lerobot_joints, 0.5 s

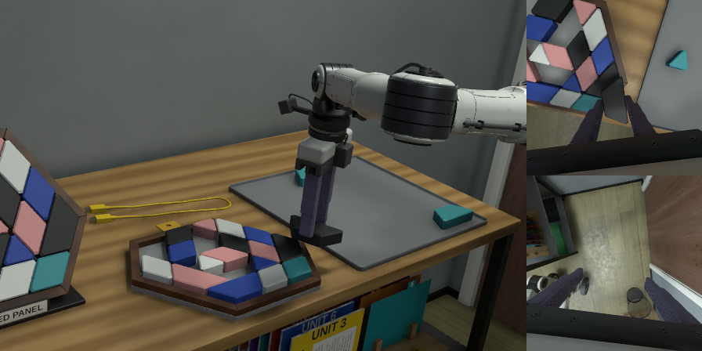R joints -40 125 36 75 118 -88 6, 483 -473 226, 0 0 -100, 0 -100 0, 128. L joints 64 113 -73 123 -86 78 52, 254 495 84, 0 0 -100, 65 -76 0, 46. Torso joints 329. Base. Camera -821 1101 692, 83 -39 -39, -37 -92 11
{"right_j1.pos": -40.2, "right_j2.pos": 124.9, "right_j3.pos": 35.9, "right_j4.pos": 74.9, "right_j5.pos": 117.6, "right_j6.pos": -88.0, "right_j7.pos": 6.4, "right_grip.pos": 100, "left_j1.pos": 63.8, "left_j2.pos": 112.5, "left_j3.pos": -73.4, "left_j4.pos": 123.1, "left_j5.pos": -85.9, "left_j6.pos": 78.0, "left_j7.pos": 52.1, "left_grip.pos": 36, "t1.pos": 329.1, "forward.pos": 0.0, "left.pos": 0.0, "turn_left.pos": 0.0}

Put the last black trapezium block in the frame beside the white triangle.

{"right_j1.pos": -40.1, "right_j2.pos": 125.0, "right_j3.pos": 36.0, "right_j4.pos": 74.8, "right_j5.pos": 117.6, "right_j6.pos": -88.1, "right_j7.pos": 6.3, "right_grip.pos": 100, "left_j1.pos": 63.0, "left_j2.pos": 115.3, "left_j3.pos": -74.8, "left_j4.pos": 114.8, "left_j5.pos": -83.5, "left_j6.pos": 76.9, "left_j7.pos": 62.8, "left_grip.pos": 28, "t1.pos": 328.1, "forward.pos": -0.2, "left.pos": 0.0, "turn_left.pos": 0.0}
